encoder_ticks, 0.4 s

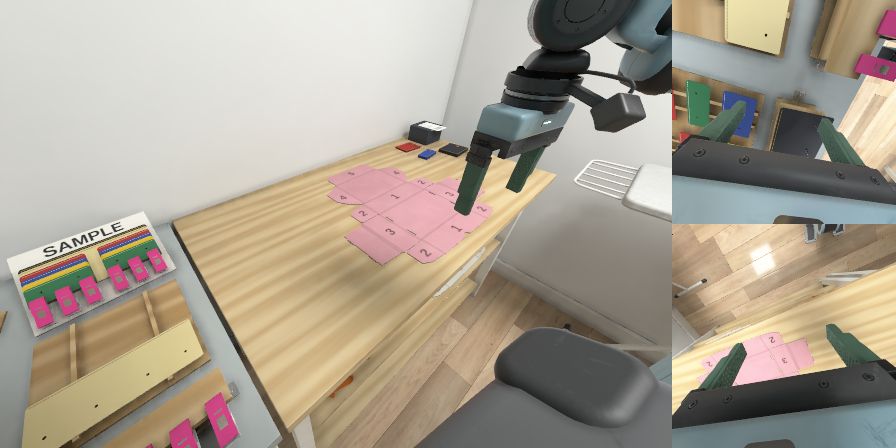R joints 30 115 22 117 122 -95 34, 370 -398 273, 0 0 -100, 0 100 0, 110. L joints 116 72 -78 122 -87 98 -29, 421 344 114, 0 0 -100, -98 -18 0, 99. Torso joints 354. Base. Camera 207 -43 467, 68 -39 -62, -50 -87 0
2387,3360,2300,3384,3436,965,2437,110,3368,2866,1165,3439,1059,3158,1716,99,354,0,0,2048

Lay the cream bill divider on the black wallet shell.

2387,3359,2300,3385,3436,964,2437,110,3383,2673,1146,3347,1042,3163,1816,99,354,0,0,2048
